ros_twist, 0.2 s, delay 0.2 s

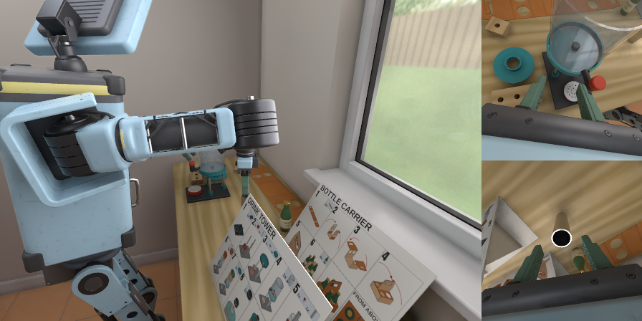R 444 -139 207, 1 -1 -100, 58 81 0, 65. L 395 292 184, 49 -42 -77, -64 -77 1, 51. Base. Camera 35 -798 641, 47 79 -40, 86 -51 -1

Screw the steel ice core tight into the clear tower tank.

right_twist: {linear: {x: 0.002, y: -0.003, z: -0.100}, angular: {x: 0.00, y: 0.00, z: 0.00}}
right_gripper: {position: 0.065}
left_twist: {linear: {x: 0.000, y: 0.000, z: 0.000}, angular: {x: 0.00, y: 0.00, z: 0.00}}
left_gripper: {position: 0.051}
cmd_vel: {linear: {x: 0.000, y: 0.000}, angular: {z: 0.00}}
